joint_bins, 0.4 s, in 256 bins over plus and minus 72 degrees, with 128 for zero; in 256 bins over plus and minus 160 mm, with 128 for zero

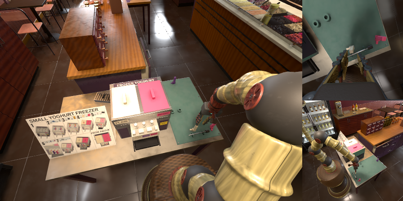R joints 37 -16 47 111 5 39 -18, 338 -211 144, 2 5 -100, -38 -92 -5, 30. Torso joints 132. Base. Camera 45 174 888, 57 -12 -81, -21 -98 0

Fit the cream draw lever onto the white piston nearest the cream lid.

123 130 132 128 121 121 121 58 128 128 128 128
